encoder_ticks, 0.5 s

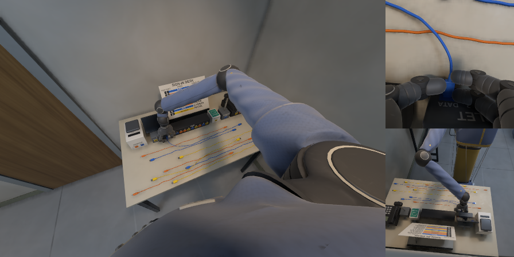R joints 76 22 -113 86 -58 -12 59, 755 -60 26, 4 4 -100, -6 100 4, 6, tips 0 -17 159, 15 10 160, -15 14 161. Torso joints 930. Base. Camera 128 -34 938, 56 -23 -79, -38 -92 0
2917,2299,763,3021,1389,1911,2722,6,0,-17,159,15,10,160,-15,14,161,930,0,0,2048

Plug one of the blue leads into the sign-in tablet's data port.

2917,2299,764,3020,1389,1912,2723,24,0,-23,159,15,23,160,-15,24,160,930,0,0,2048
